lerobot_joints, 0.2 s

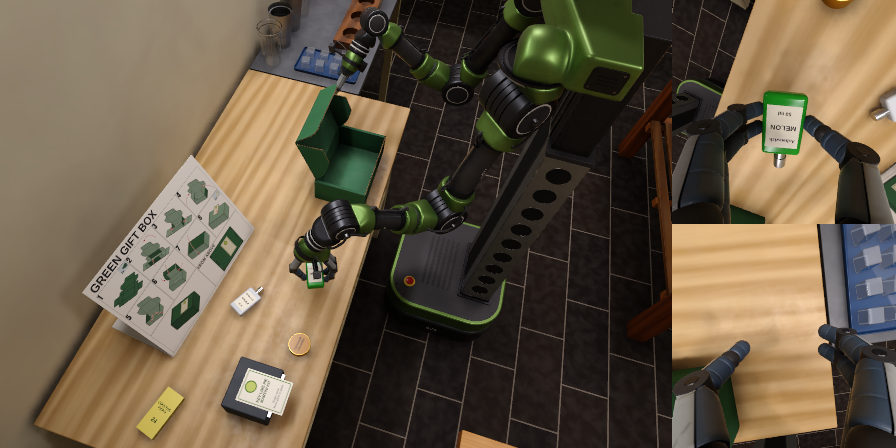R joints -7 12 116 34 -100 106, 570 -113 992, 35 -7 -93, -3 -100 6, 75, tips 0 -47 145, 12 45 147, -12 46 147. L joints 42 8 114 6 -84 160, 422 540 935, -9 10 -99, 91 40 -4, 41, tips 0 29 145, 12 -29 147, -12 -29 147. Torso joints 638. Base. Camera 228 1054 2089, 14 -50 -85, -95 -31 3
{"right_j1.pos": -7.2, "right_j2.pos": 12.4, "right_j3.pos": 116.1, "right_j4.pos": 33.8, "right_j5.pos": -100.4, "right_j6.pos": 105.7, "right_grip.pos": 60, "right_thumb_x.pos": 0.0, "right_thumb_y.pos": -47.1, "right_thumb_z.pos": 145.5, "right_index_x.pos": 11.5, "right_index_y.pos": 45.1, "right_index_z.pos": 146.6, "right_middle_x.pos": -11.5, "right_middle_y.pos": 45.8, "right_middle_z.pos": 146.5, "left_j1.pos": 42.4, "left_j2.pos": 7.7, "left_j3.pos": 114.0, "left_j4.pos": 6.2, "left_j5.pos": -83.7, "left_j6.pos": 160.2, "left_grip.pos": 32, "left_thumb_x.pos": 0.0, "left_thumb_y.pos": 28.6, "left_thumb_z.pos": 145.0, "left_index_x.pos": 11.5, "left_index_y.pos": -29.0, "left_index_z.pos": 146.7, "left_middle_x.pos": -11.5, "left_middle_y.pos": -29.0, "left_middle_z.pos": 146.8, "t1.pos": 637.9, "forward.pos": 0.0, "left.pos": 0.0, "turn_left.pos": 0.0}

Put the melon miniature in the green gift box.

{"right_j1.pos": -7.2, "right_j2.pos": 12.3, "right_j3.pos": 116.2, "right_j4.pos": 33.9, "right_j5.pos": -100.4, "right_j6.pos": 105.7, "right_grip.pos": 60, "right_thumb_x.pos": 0.0, "right_thumb_y.pos": -47.3, "right_thumb_z.pos": 145.5, "right_index_x.pos": 11.5, "right_index_y.pos": 45.5, "right_index_z.pos": 146.6, "right_middle_x.pos": -11.5, "right_middle_y.pos": 45.5, "right_middle_z.pos": 146.5, "left_j1.pos": 41.5, "left_j2.pos": 9.6, "left_j3.pos": 114.4, "left_j4.pos": 13.6, "left_j5.pos": -91.0, "left_j6.pos": 152.7, "left_grip.pos": 20, "left_thumb_x.pos": 0.0, "left_thumb_y.pos": 14.6, "left_thumb_z.pos": 140.8, "left_index_x.pos": 11.5, "left_index_y.pos": -15.4, "left_index_z.pos": 143.7, "left_middle_x.pos": -11.5, "left_middle_y.pos": -15.4, "left_middle_z.pos": 143.7, "t1.pos": 638.0, "forward.pos": 0.0, "left.pos": 0.0, "turn_left.pos": 0.0}
